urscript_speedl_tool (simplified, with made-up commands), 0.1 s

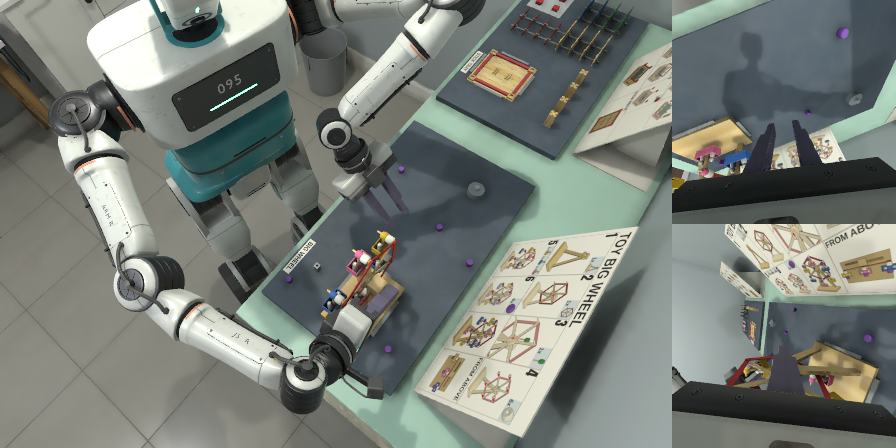R 60 786 263, 54 50 68, -31 87 -39, 0. L 90 864 470, 49 83 -27, 71 -20 67, 32. Base. Camera 972, -4 89 46, 100 5 0

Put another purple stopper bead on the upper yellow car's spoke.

right: speedl(in_tool([0.000, 0.000, 0.000, 0.00, 0.00, 0.00]), a=5)
right: rq_move(255)
left: speedl(in_tool([0.073, 0.117, 0.039, 0.00, 0.88, 0.69]), a=5)
left: rq_move(191)
set_base([0.000, 0.000, 0.00])
